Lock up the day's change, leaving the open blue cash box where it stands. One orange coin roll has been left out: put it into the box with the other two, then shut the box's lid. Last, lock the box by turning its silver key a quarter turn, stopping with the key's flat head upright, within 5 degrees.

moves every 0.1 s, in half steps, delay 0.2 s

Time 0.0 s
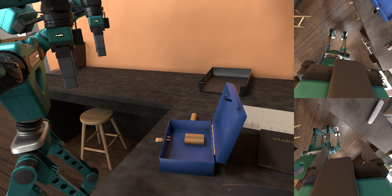C523 R448536380500600500528500404094e402495325 L453533453500600500528500404094e421487519

hold
R503504503504500500500
R510512509513498499500
R522522515521496498500
R528528520526494495500
R537536530531494495500
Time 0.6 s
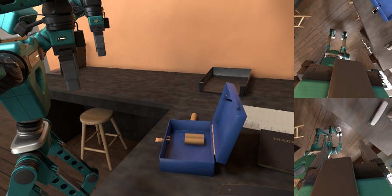C523 R451539382500600509529508405094e404500322 L453533453500600500528500404094e422487520

R545544537535496496500e531574482
R554550544537500495500
R562554554535502496500
R564554557531506495500
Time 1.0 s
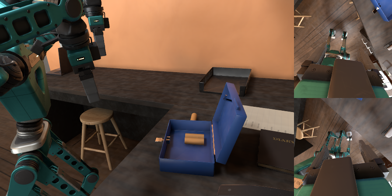C523 R462550392503593538532535412094e411516319 L453533453500600500528500404094e421486520

R561552556523508497500e570620516
R562548554515510495500e574636531
R568550562513514494500
R570552566507516497500
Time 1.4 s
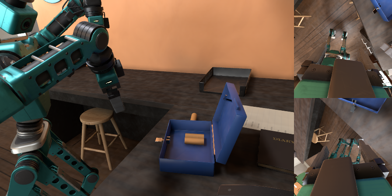C523 R474560403507586551529547417094e426540323 L453533453500600500528500404094e421487519

R571552568503518497500
R571552568498520494500e559548562
R570550566493522494500
R571550568491524493500
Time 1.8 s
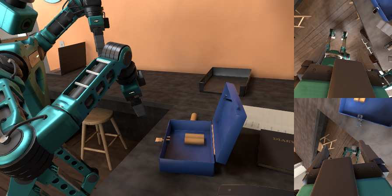C523 R489572418516584552519549415094e440556336 L453533453500600500528500404094e421487519

R572550567486526493500
R572548565482526493500
R570546566479526492500
R570544566478528490500
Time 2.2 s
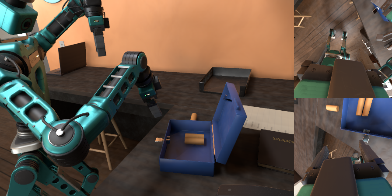C523 R507584435529588537504537407094e453563355 L453533453500600500528500404094e421487519

R569542564476528491500
R566540561474526490500
R562538558474526490500
R559534555474526490500
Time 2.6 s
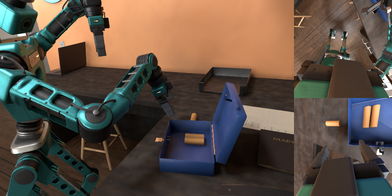C523 R519593449539591516489522403094e462562378 L453533453500600500528500404094e421487519

R552530549474524490500
R543526540477520492500e503464603
R532518528484514494500e501462578
R522510516489510494500e497470554
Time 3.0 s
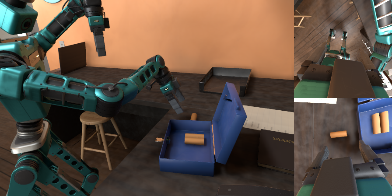C523 R531600460546588491474504404094e465556404 L453533453500600500528500404094e421487519

Re500482526
hold
R501500497
hold
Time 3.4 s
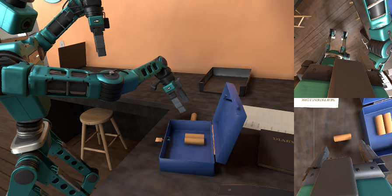C523 R533601463548587485470500405094e465551411 L453533453500600500528500404094e421486519

R504506498
R512522497
R522540495
R528552494
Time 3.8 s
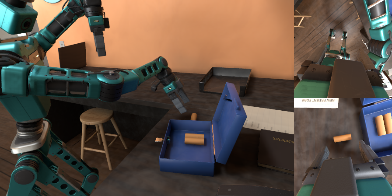C523 R535604462548587485470500405094e464552412 L453533453500600500528500404094e422486520

R531556491
R527548493
R519534494
R508516499
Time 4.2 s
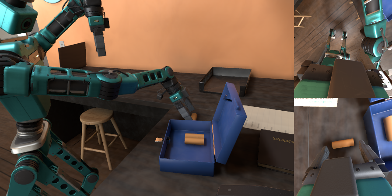C523 R541614461547587485470500405094e460553421 L453533453500600500528500404094e422486519

hold
hold
R502500499500500500460
R502500499500500500460
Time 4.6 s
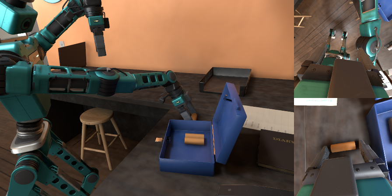C523 R542616461548587485470500405094e459552425 L453533453500600500528500404094e422486519

R500498500500500500460
R500500500500500500460
R499502498500500500460
R498500501500500500460
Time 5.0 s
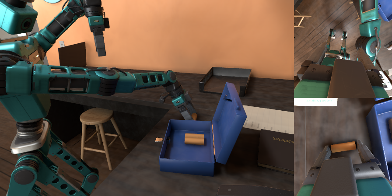C523 R542616460548587485470500405074e459552425 L453533453500600500528500404094e422486520

R500500500500500500490
R500500500500500500490
R500500500500500500490
hold
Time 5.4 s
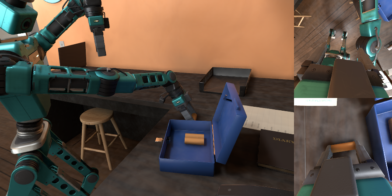C523 R542616460548587485470500405070e459552425 L453533453500600500528500404094e422487520

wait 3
R500478500503506501500
R498454501505512502500
R498428501509516505500
R498414494511520506500
R493414475512524508500
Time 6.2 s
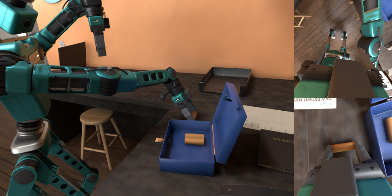C523 R542607460544588485463503407070e461549422 L453533453500600500528500404094e422487520

R488428453514526507500e528490429
R490456452517528508500e518502442
R492482462517532510500
R491494469516532511500
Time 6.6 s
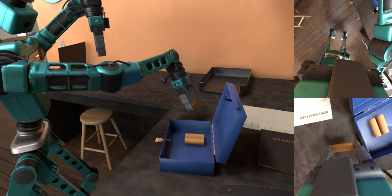C523 R540593454538592486447509415070e466546410 L453533453500600500528500404094e421486520

R489496465517532508500
R489498455517532508500
R489500448517532510500
R488502446517532510500
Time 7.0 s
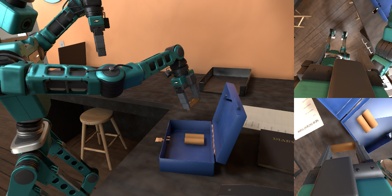C523 R538591444527596491425515435070e468547402 L453533453500600500528500404094e422487520

R487500445517532510500
R487500445517532510500
R489500444517532510500
R489500444517532510500
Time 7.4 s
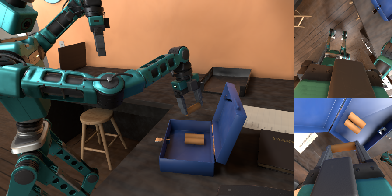C523 R535592434519598498412516455070e467550389 L453533453500600500528500404094e422487520

R488498446516532511500
R489500455516532511500
R492500462517530508500
R492502466517530508500
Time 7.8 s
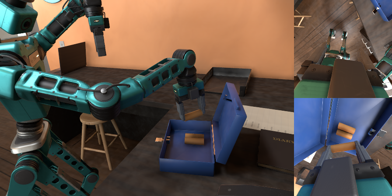C523 R533592421511599508402512483070e466553379 L453533453500600500528500404094e422487520

R493506468517532510500
R491522460515528509500
R490542452514524507500e478532464
R494564466511520506500e477538477
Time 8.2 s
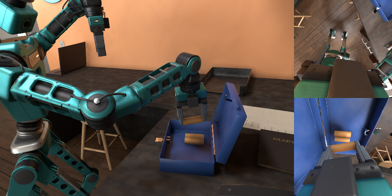C523 R531594413507598518400506507070e463557371 L453533453500600500528500404094e422487520

R498576486509518505500e482536495
R499564498506514504500e487526501
R498546501505508502500
R500534500503504501500
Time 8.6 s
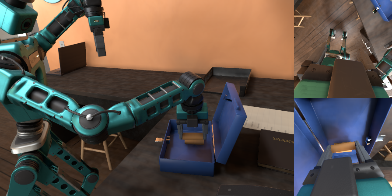C523 R530608408506597524402501521070e459564368 L453533453500600500528500404094e421487519

R500528500500502500517
R500516500
hold
hold
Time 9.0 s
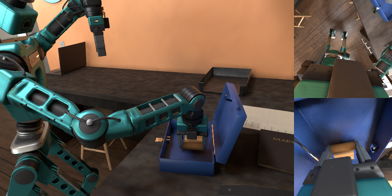C523 R530615408506597525403500524070e458566369 L453533453500600500528500404094e421487519

hold
hold
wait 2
R499480498499500498500
R500456496497500497500
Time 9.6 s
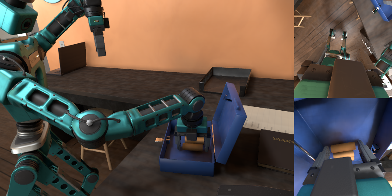C523 R530615408506597525403500524087e458566369 L453533453500600500528500404094e421487519

R502430495494502496500
R501414493491502495497
R506408484489502494500
R513410475486502493487
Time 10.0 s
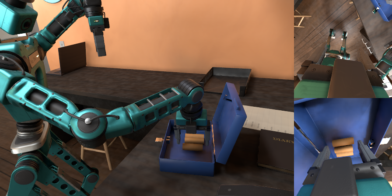C523 R530604407509597522403503524087e459561366 L453533453500600500528500404094e421487519

R518420471480504489500
R520430465471506484485e512468502
R524434459468508481500e510470502
R526432458470508480485
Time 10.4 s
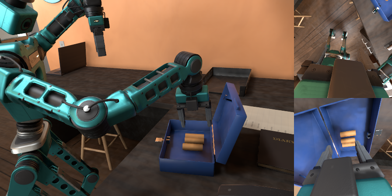C523 R534585401517598508404514525067e462553365 L453533453500600500528500404094e421487519

R525434457468508481500
R527438458468506481491e510456498
R535442461471506484500e509448500
R547448462477506486500e512446512
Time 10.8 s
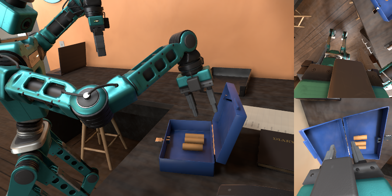C523 R539570392531593483410535525044e464544365 L453533453500600500528500404094e422487519

R563466469479504487500
R570490474484504489500
R556522484491502493500
R539544490
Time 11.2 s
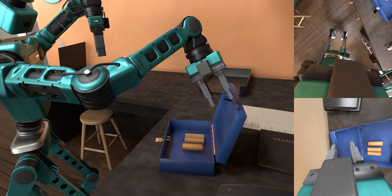C523 R551561384539585466415548521042e467535372 L453533453500600500528500404094e422487519

R525550493
R518542497
R509524500
hold
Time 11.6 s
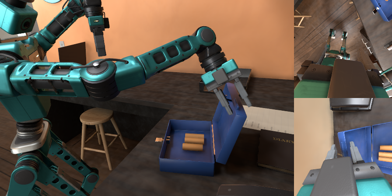C523 R559569382541584463416550521042e469536378 L453533453500600500528500404094e421487519

hold
hold
R486502504
R469502509498500496500
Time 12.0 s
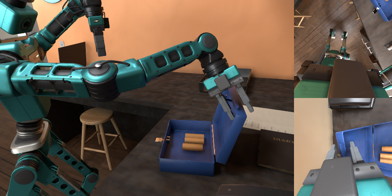C523 R560571382541583463416550520042e469537378 L453533453500600500528500404094e421487519

R453494512495500489500
R439490515494502485500
R429494518493502483500e474514435
R425500519493502483500e475504443
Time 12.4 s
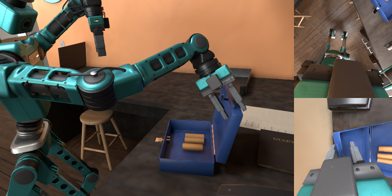C523 R550569384548579461421558519042e465542365 L453533453500600500528500404094e422487520

R424506520493502483500e477496451
R425510519492504482500e476490456
R427514518493504479500e484484468
R429518518493504479500e488486477
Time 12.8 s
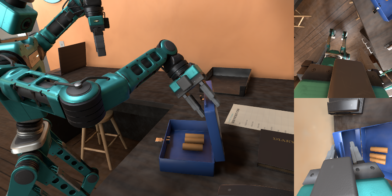C523 R534569388558568455431570517042e459541354 L453533453500600500528500404094e422486520

R433528516491504480500e492492486
R437536516492504482500e499492498
R444546516493504483500e505496507
R447550514495504483500e511498515
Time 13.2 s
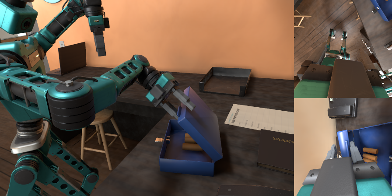C523 R518576392567555450443581514042e457539350 L453533453500600500528500404094e422486520

R451550513495502483500e514498522
R455546511494502485500e516500528
R461542510496502486500e516506532
R467540510496504486500e517510534
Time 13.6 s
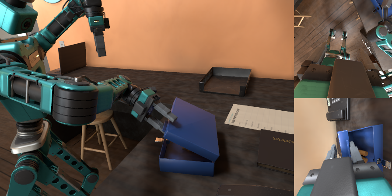C523 R509585394572545447453588511042e460539354 L453533453500600500528500404094e422486520

R476540506495504489500e517508534
R485536505496502491500e514508533
R490530502498502494500e510504524
R494526501498500496500e507506521
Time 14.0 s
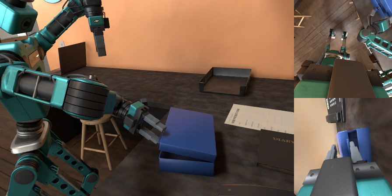C523 R502594396575536444463592509042e464541362 L453533453500600500528500404094e421487519

R496522502498500496500e505508517
R496520502498502496500e505508517
Re504500509
R499504498500500500500
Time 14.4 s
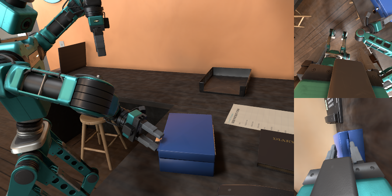C523 R501600396576532443466594508042e465542366 L453533453500600500528500404094e422486520

R500502500
hold
R496500502500500500485
R483498505502498499500e507484510
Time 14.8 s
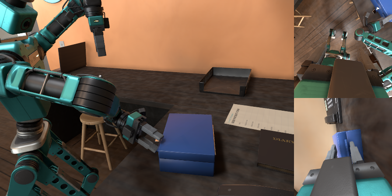C523 R501601396576532443467594508042e465542367 L453533453500600500528500404094e422486520

R469496513502494499500e515468535
R465502530501490497500e520468557
R470512548503488497500e519480575
R488522562505486496500e513502575
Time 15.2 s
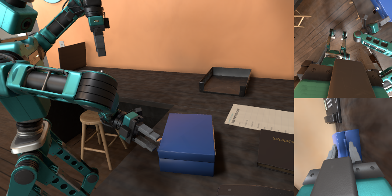C523 R496601399578531446467594508028e468538374 L453533453500600500528500404094e421487519

R502530569505486496500e507516571
R507532562505486496500e504510566
R511526550503486497500
R520520526501492497500
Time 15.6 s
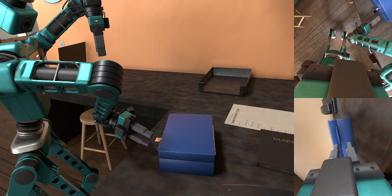C523 R494606412585530456470595507027e470539390 L453533453500600500528500404094e421487519

R530516504
R532512493
R526510489
R516504491
